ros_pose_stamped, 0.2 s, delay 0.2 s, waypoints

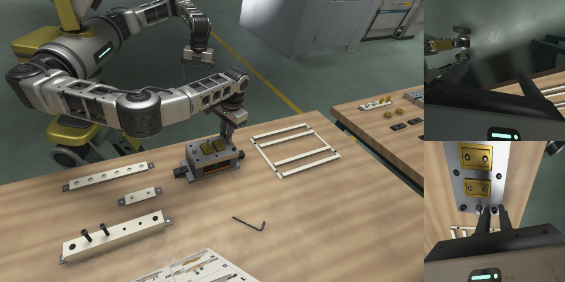R 528 -77 109, 0 0 -100, -74 67 0, 19. L 381 200 157, 0 0 -100, 100 -3 0, 106. Base. Camera 509 -646 627, -3 71 -70, 99 12 8
right_pose: {position: {x: 0.5285, y: -0.0766, z: 0.1086}, orientation: {x: 0.406, y: -0.914, z: 0.001, w: 0.001}}
right_gripper: {position: 0.0190}
left_pose: {position: {x: 0.3806, y: 0.1998, z: 0.1571}, orientation: {x: 0.718, y: 0.696, z: 0.002, w: 0.000}}
left_gripper: {position: 0.1060}
base: {forward: 0.0000, left: 0.0000, turn_left: 0.000}

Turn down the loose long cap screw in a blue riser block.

right_pose: {position: {x: 0.5284, y: -0.0764, z: 0.1086}, orientation: {x: 0.791, y: -0.612, z: 0.002, w: 0.001}}
left_pose: {position: {x: 0.3809, y: 0.2003, z: 0.1574}, orientation: {x: 0.718, y: 0.696, z: 0.002, w: 0.000}}
base: {forward: 0.0001, left: 0.0001, turn_left: 0.000}
